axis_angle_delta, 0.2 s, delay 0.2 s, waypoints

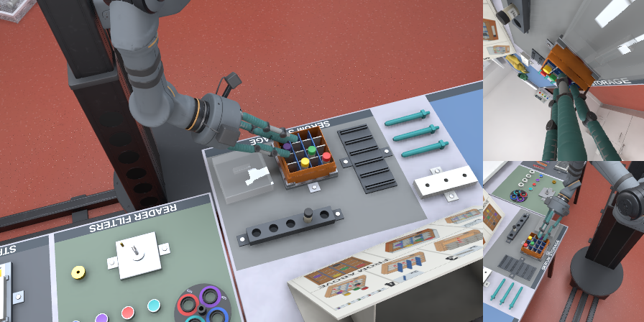R 271 -374 72, 81 -14 -58, -57 8 -82, 27. Camera 88 -939 924, 8 54 -84, 97 -24 -6

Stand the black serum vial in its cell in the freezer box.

position: -1.5 -3.3 2.6; rotation: 0.67 -0.10 -0.74 0.9; gripper: 3.0
